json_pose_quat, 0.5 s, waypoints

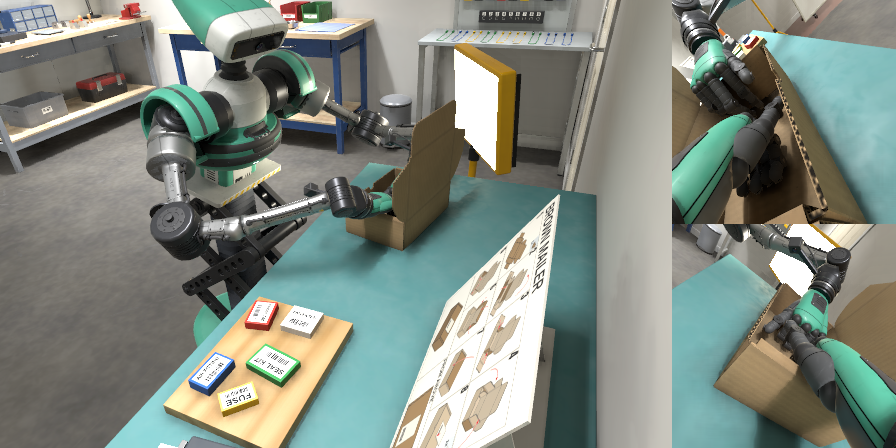R 527 -67 17, 5 27 -96, 7 96 27, 0, tips 55 104 74, 21 53 124, 4 66 126, -12 46 115, -32 52 107. L 522 58 -15, 2 -12 -99, 4 99 -12, 0, tips 57 -103 75, 19 -29 83, 5 -33 88, -9 -30 84, -23 -32 79. Base. Camera 971 -897 616, -48 70 -53, 84 54 -5
{"right": {"position": [0.527, -0.067, 0.017], "rotation": [0.020, 0.038, 0.990, 0.136], "gripper": 0.000, "thumb": [0.055, 0.104, 0.074], "index": [0.021, 0.053, 0.124], "middle": [0.004, 0.066, 0.126], "ring": [-0.012, 0.046, 0.115], "little": [-0.032, 0.052, 0.107]}, "left": {"position": [0.522, 0.058, -0.015], "rotation": [0.011, 0.019, 0.998, -0.061], "gripper": 0.000, "thumb": [0.057, -0.103, 0.075], "index": [0.019, -0.029, 0.083], "middle": [0.005, -0.033, 0.088], "ring": [-0.009, -0.030, 0.084], "little": [-0.023, -0.032, 0.079]}, "base": [0.000, 0.000, 0.000]}

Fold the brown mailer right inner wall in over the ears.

{"right": {"position": [0.529, -0.069, 0.007], "rotation": [0.018, 0.039, 0.989, 0.138], "index": [0.020, 0.042, 0.117], "middle": [0.005, 0.043, 0.114], "ring": [-0.010, 0.032, 0.104], "little": [-0.027, 0.039, 0.097]}, "left": {"position": [0.522, 0.060, -0.033], "rotation": [-0.001, 0.019, 0.998, -0.055], "index": [0.020, -0.036, 0.091], "middle": [0.006, -0.036, 0.096], "ring": [-0.009, -0.032, 0.086], "little": [-0.022, -0.032, 0.079]}}
